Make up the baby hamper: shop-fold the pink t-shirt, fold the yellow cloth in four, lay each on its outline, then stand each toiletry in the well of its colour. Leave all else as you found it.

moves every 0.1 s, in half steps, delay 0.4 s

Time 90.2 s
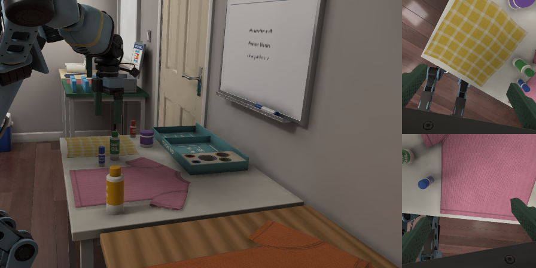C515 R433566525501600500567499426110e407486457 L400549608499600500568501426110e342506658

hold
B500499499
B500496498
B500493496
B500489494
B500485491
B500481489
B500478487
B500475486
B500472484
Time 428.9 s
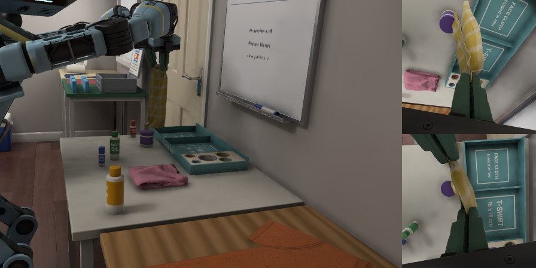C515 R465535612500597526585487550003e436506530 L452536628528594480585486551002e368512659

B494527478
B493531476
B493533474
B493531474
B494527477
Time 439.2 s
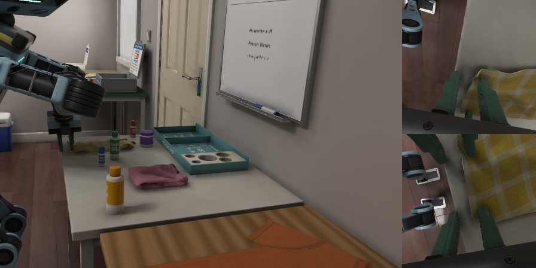C515 R381612578498597523592493538026e422547500 L372613596517595474592494538025e350559687

R499470498499500503503 L498470501
R500468500499500503500 L499470498497500503500e508476504
R503468501e504472499 L502468499e508474504
R505466502 L505464502499500503500
R510462503499500503500 L510462505
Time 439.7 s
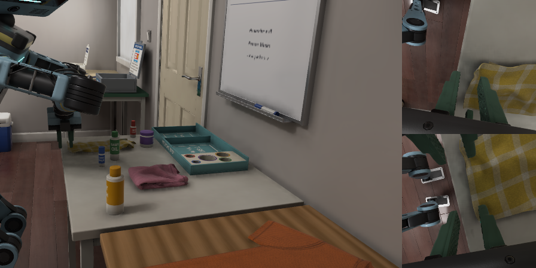C515 R381609578495598522592497538027e422545501 L372610596515595473592496538025e351557687

R512462504 L512464504
R510470505 L510470505
R508480504 L507478502499500503500
R503490503 L503490501
hold
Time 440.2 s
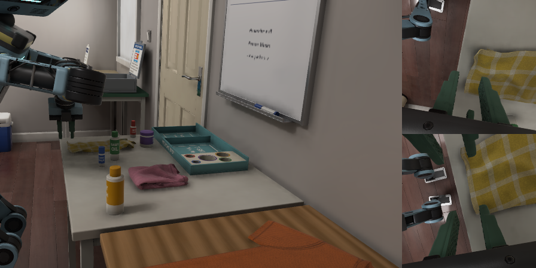C515 R382599578493598521592499538029e423538500 L373600597512595472592499538028e352551688

R500500500 L500500500
hold
R500500500501502502500 L501500502502502499500
R500500500499512503500 L503500503503512497500
R502500499495524504500 L509498507505524496503
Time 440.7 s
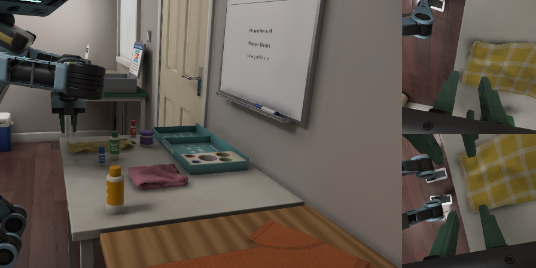C515 R383594579492598520592499538029e424535500 L374595597511595471592501538028e353548689

R500500500495528504500 L517496513507528495500
R501500502495530504500 L524494519509530495500
R499500503495530504500 L529494524509530495500
R499500504493530505500 L535494528507530495500
R499498504495528504500 L542492530507528495500
R499498504495528504503e501494510 L545490531507528495500e499476504
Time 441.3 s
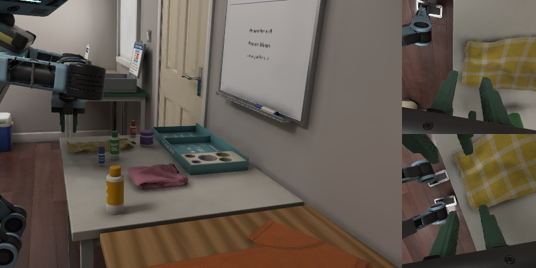C515 R384594579493598520597502524029e424536501 L376595599510596473597497525031e353546689

R499498504495530504500 L545492533508530493500
R499498504495530504500 L547492532508530493500
R498500505496530506500 L547494532507528495500
R498500507496528506500 L546492528507528495500
R498500507495528504500 L543496525509530495500
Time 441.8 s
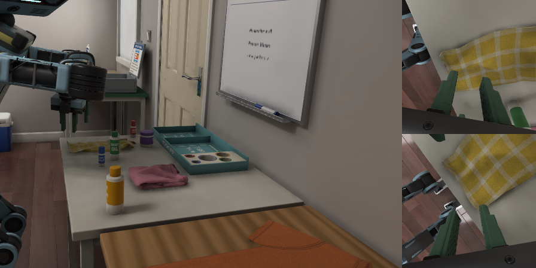C515 R383594580494598517600507497030e424536504 L386593606507597478600492497031e353541690

R498498507494530502500 L540498522509530495500
R497500510494530502500 L538500518507530495500
R496502514494530500500 L538502517506530498500
R494506519494530500500 L537506515506530498500
R491506522494528500500 L539510514506528498500
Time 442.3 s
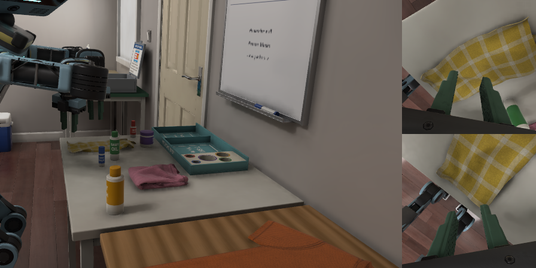C515 R383594582494599515596510472032e424536507 L397591614506598482595489472031e354537690

R490508527493528498500e496500548 L539512514506528498500
R489508529493530498500e494498551 L541512513506530498500
R490510531493530498500e494500549 L539514514508530497500
R488510532494530500500 L538516512508530499500
R487508530494530500500 L535514509506530500500
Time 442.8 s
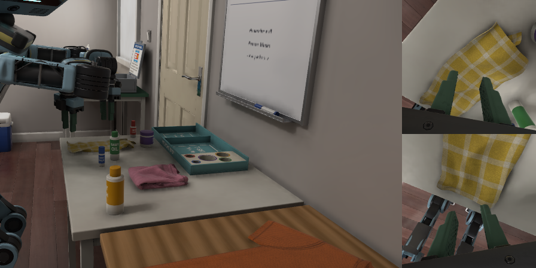C515 R382594585497599511584509446032e424537515 L408592618504599486584489446031e358537687

R489508529494530500500 L530512508506530498500
R490508527493530498500 L526512508506530498500
R492508520493530498500 L522510507506530498500
R494506513494528500500 L517508505506528498500
R496502508494526500500 L510504503506526498500
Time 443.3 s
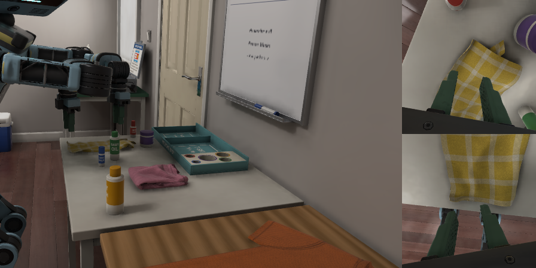C515 R379597594500600504564503423032e422538528 L419596622501600491563492423031e363537681

R499500504496518499500 L505502502504518499500
R499500503
hold
hold
R500504500 L500504500
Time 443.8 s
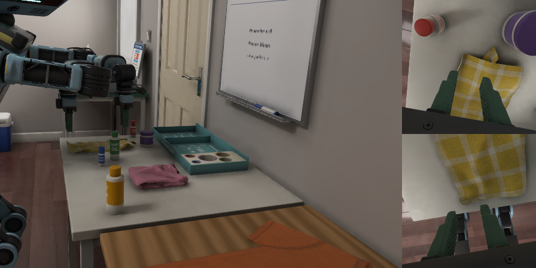C515 R377599599501600498543498410032e419540536 L424598623501600495542495410031e366537677

R500510500 L500510500
R500518500 L500520500502498499500
R501522502 L500526500e501504497
R501528502502500499500 L498530501
R501532502 L498532501
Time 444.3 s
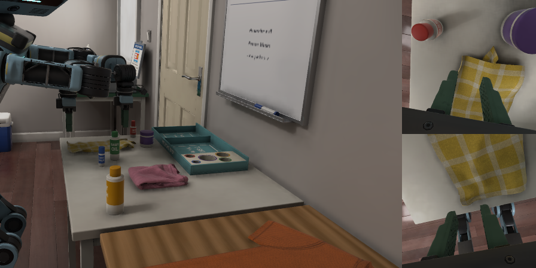C515 R377599599501600497538497407032e419540537 L424599624501600496537496407031e366537677

R501534502 L498536501501500502500
R498532501 L500536500
R498530501 L500532500
R501526502e499506503 L498528501
R501520502e499502503 L498520501
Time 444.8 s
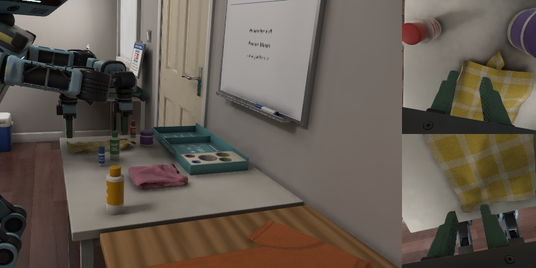C515 R377606600501600498538497407032e418544537 L424607624502600497538497408031e366540676

R501512502e498504501 L500514500
hold
L500504500
hold
hold
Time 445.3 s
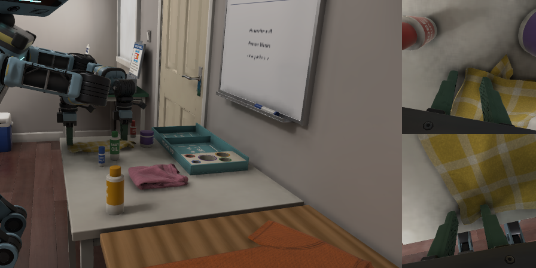C515 R377613600501600498538497407032e417547537 L424614624501600497538497408031e366544675

hold
R500504500 L500504500
R500506500 L500506500
R499506498 L500508500
R500506500 L500506500
R500508500 L500508500
hold
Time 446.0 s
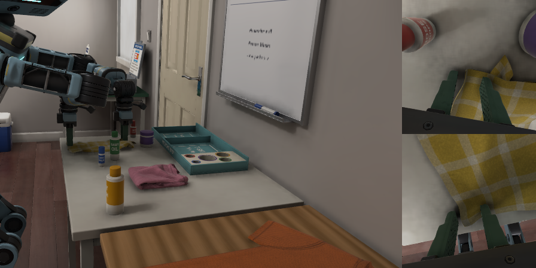C515 R377614600502600498538497407032e417548537 L424615624501600497538497408031e366544675

hold
hold
hold
hold
R500500500
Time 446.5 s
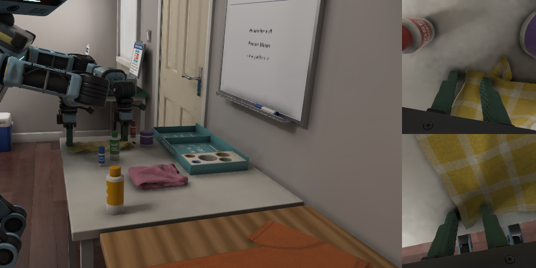C515 R377614600502600498538497407032e417548537 L424615624501600497538497408031e366545675

R500498500
R500496500501498504500
R497494499
R497496497
R495502498 L498508501
R495506498
R495506498
